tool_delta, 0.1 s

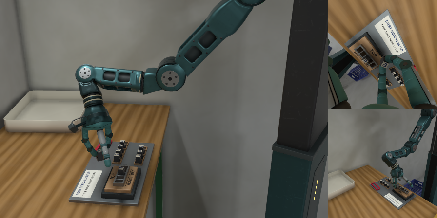R -210 651 1131, 3 100 -2, -35 3 94, 83, tips 0 -115 131, 15 8 156, -15 9 156. Base. Camera 780, 0 41 91, 100 1 0

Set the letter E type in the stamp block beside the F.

R479464501501501531485t500499499i489494495m510494496 B500500500
